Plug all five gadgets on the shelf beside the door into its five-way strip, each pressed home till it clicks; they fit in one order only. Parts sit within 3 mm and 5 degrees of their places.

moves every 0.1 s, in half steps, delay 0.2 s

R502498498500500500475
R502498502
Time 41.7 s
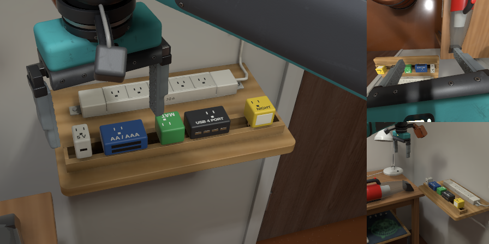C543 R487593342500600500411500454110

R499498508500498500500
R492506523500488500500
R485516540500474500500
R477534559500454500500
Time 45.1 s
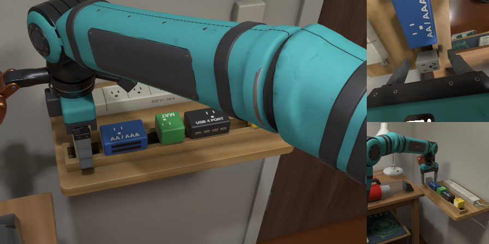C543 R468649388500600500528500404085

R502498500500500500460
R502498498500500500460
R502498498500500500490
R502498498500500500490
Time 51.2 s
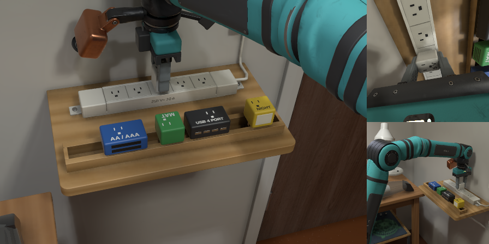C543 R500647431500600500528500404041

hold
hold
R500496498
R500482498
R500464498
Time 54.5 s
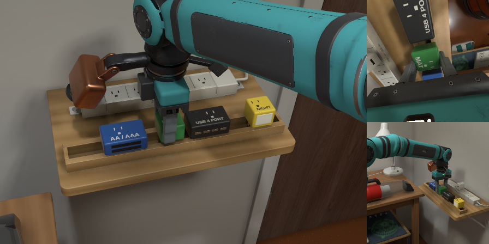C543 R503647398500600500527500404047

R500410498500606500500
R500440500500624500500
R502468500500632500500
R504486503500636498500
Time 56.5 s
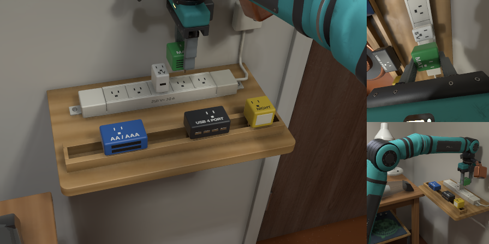C543 R511637435500600500472500596047

R500510498
hold
hold
hold
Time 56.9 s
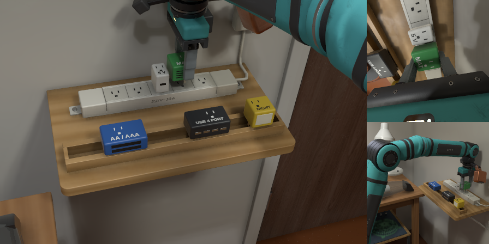C543 R511642435500600500472500596047

hold
R499498496
R495500495
R495502495
R496506497
R498508498
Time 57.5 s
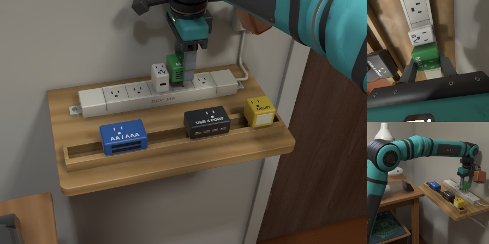C543 R511642435500600500472500596047

R500510498
R500510498
R500508498
R500510498
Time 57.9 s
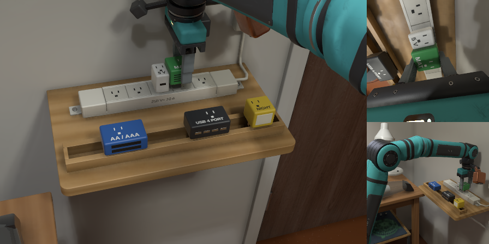C543 R510644434500600500472500596047

R500510498
R500512498
R500514498
R500514498
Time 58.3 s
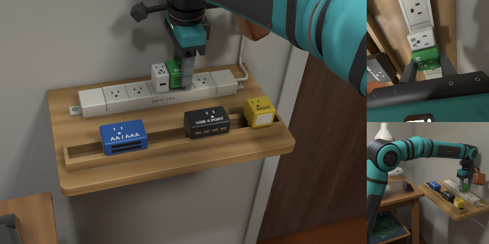C543 R510645434500600500472500596047

R500514498
R500518498
R500520498
hold
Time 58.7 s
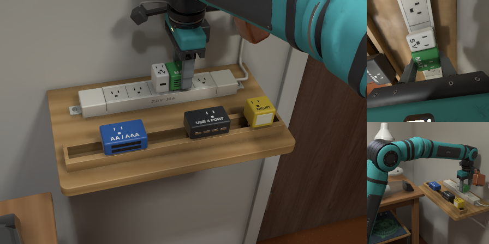C543 R510647434500600500472500596047

R500506498
R500500498
R500496498
R500494498
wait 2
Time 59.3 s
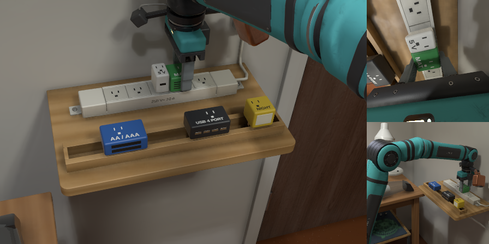C543 R510648434500600500472500596047

R500494498500500500525
hold
hold
hold
R500494498
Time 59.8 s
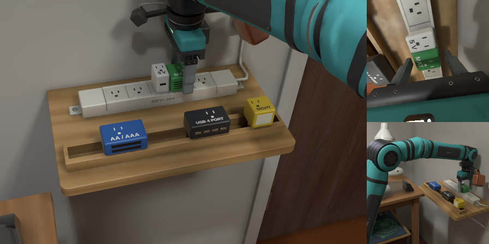C543 R510648434500600500472500596072

R500482498
R502466498
R505448495
R512440490
R530454477
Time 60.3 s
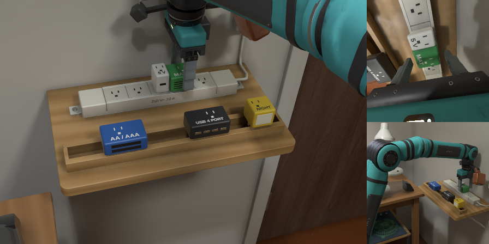C543 R511643434500600500472500596072

R553474463
R575490446
R588494436
R595496434
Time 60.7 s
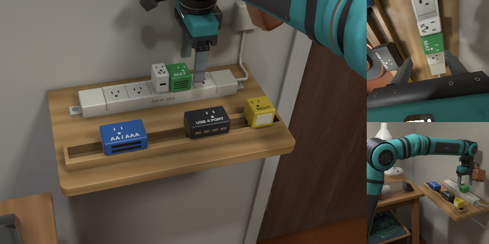C543 R518638429500600500472500596072

R597498432
R593498433
R586502438
R568516449
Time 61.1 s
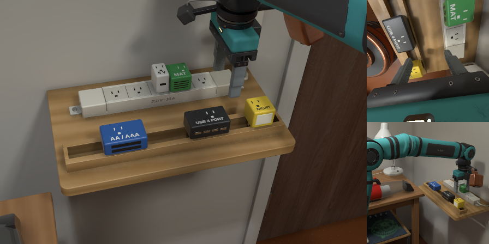C543 R533637419500600500472500596072

R549534464
R526552480
R512560492
R503550496
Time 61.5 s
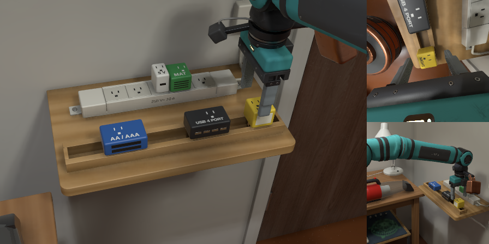C543 R544643411500600500472500596072

R501532496
hold
R500504498
hold
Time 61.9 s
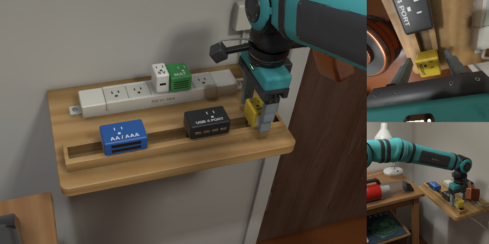C543 R545649410500600500472500596072

hold
hold
R500496498500500500460
R500496498500500500460
R500498498500500500460
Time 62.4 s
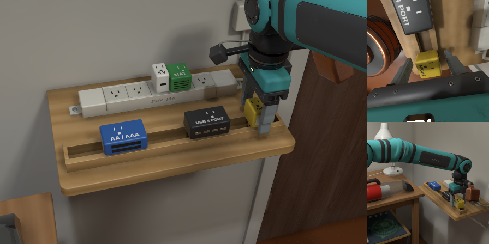C543 R545650411500600500472500596072

R500498498500500500460
R500498498500500500490
R500488498500500500490
R500472498500500500490
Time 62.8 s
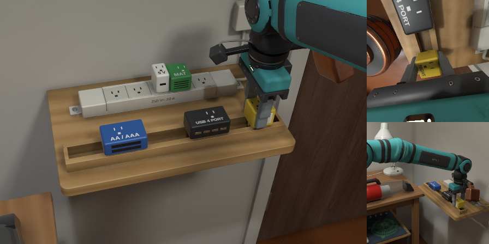C543 R545650410500600500472500596043

R496442499
R489412502
R468400509
R440408516
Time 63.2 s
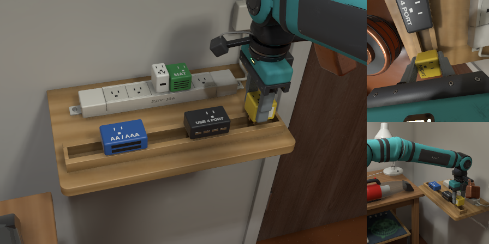C543 R544644411500600500472500596043

R412436525
R393466532
R384486534
R380496536
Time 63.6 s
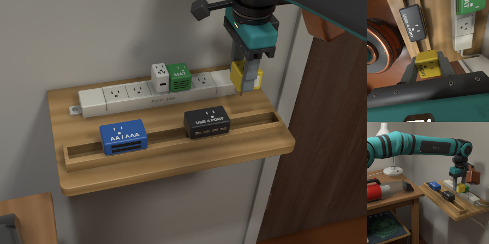C543 R534630414501600500472500596043

R378498535
R378498533
R380498534
R382498534
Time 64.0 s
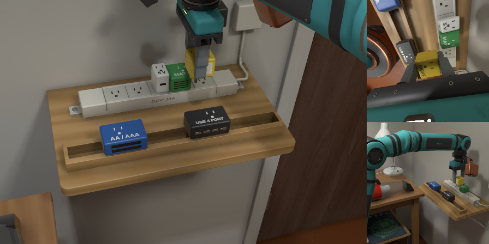C543 R510629421501600499472501596043

R397506531
R417520524
R447538515
R472558507
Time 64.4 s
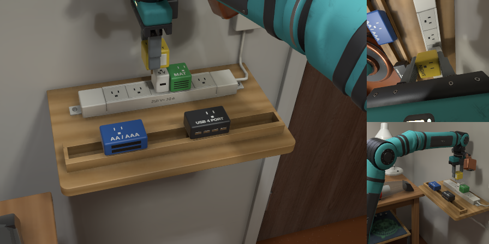C543 R493630426501600499472501596043

R491558503
R500546500
R502524498
hold
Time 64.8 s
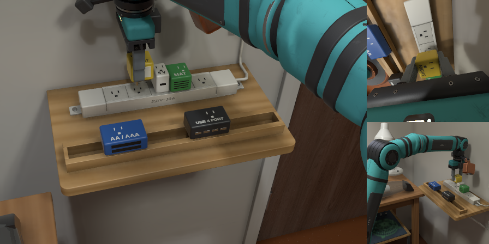C543 R488640428500600499472501596043

hold
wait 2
R504500501
R506502501
R506506501
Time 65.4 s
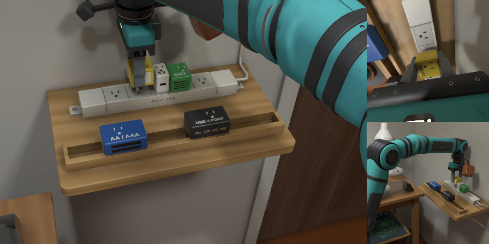C543 R488642428500600500472500596043

R504508501
R502508498
R502508498
R500508498
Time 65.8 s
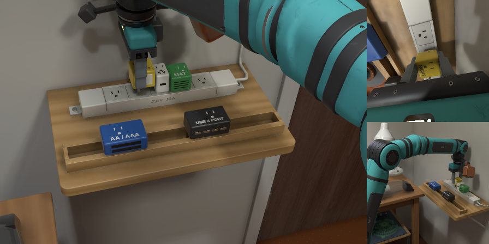C543 R489644428500600499472501596043

R500510498
R500512498
R500512498
R500514498
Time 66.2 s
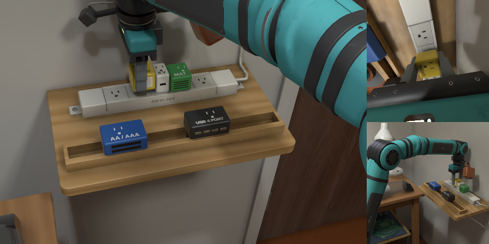C543 R489645428500600500472500596043

R500514498
R500514498
R500516498
R500520498500500500500
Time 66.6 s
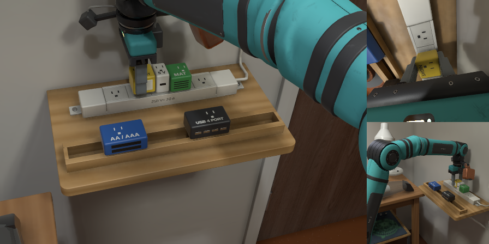C543 R489647428500600500472500596043

R500520498
R500512500
R500504498
R500500498
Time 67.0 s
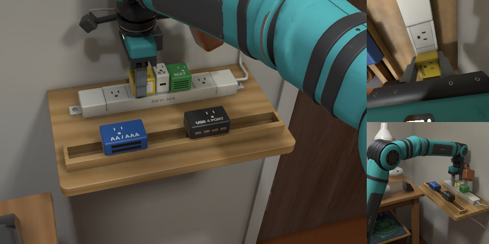C543 R489648428500600500472500596043

R500496498
R500494498
hold
hold
R500494498500500500529
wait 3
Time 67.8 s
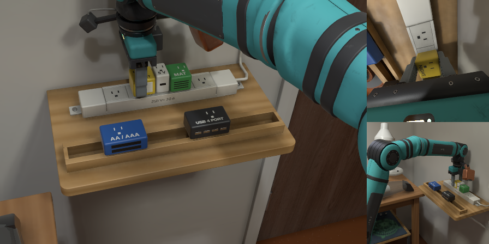C543 R489648428500600500472500596056

R502496500
R502482500
R502462498
R499438492
